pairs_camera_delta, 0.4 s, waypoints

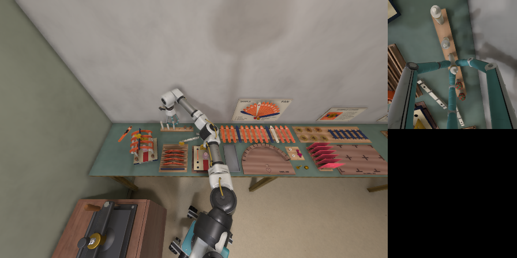R -176 -46 1115, 0 54 84, 71 -59 38, 10, tips 0 -10 198, 12 7 199, -9 5 199. Base. Head -59 53. Camera 963, 0 -60 -80

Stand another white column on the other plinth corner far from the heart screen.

position x=+0 y=-6 z=-8 grip=-10 thumb thumb_x=+0 thumb_y=+14 thumb_z=-6 index index_x=-20 index_y=-12 index_z=-8 middle middle_x=+19 middle_y=-11 middle_z=-9 | base forward=+0 left=+0 turn_left=+0.0 | head pan=+0.1 tilt=+0.0
